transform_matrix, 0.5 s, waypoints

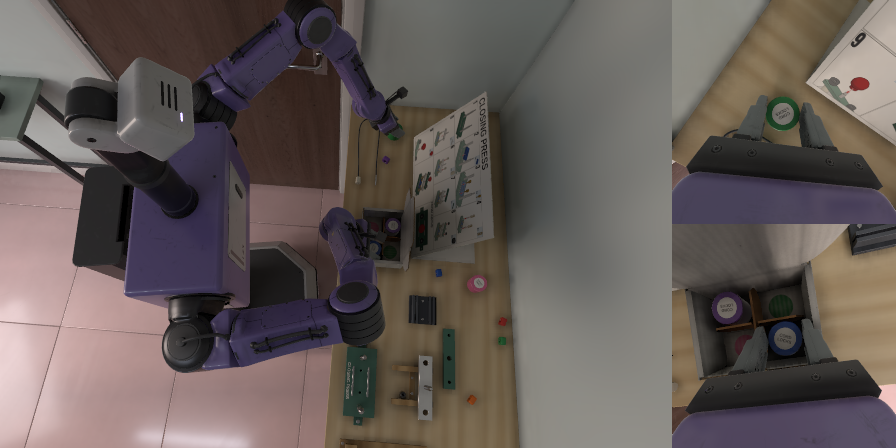R 450 10 51, 53 -8 -85, -15 -99 0, 49. L 563 413 49, 52 14 -84, 27 -96 0, 46. Base. Camera 315 -288 1177, 2 32 -95, 100 -7 0
right matrix: 0.836 -0.147 0.528 0.450 -0.124 -0.989 -0.078 0.010 0.534 0.000 -0.846 0.051; gripper: 0.049
left matrix: 0.809 0.268 0.524 0.563 0.228 -0.963 0.142 0.413 0.543 0.004 -0.840 0.049; gripper: 0.046
base: 0.000 0.000 0.000

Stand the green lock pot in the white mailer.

right matrix: 0.833 -0.138 0.536 0.452 -0.116 -0.990 -0.074 -0.002 0.541 -0.001 -0.841 0.106
left matrix: 0.814 0.242 0.527 0.555 0.206 -0.970 0.127 0.381 0.542 0.005 -0.840 0.086; gripper: 0.044
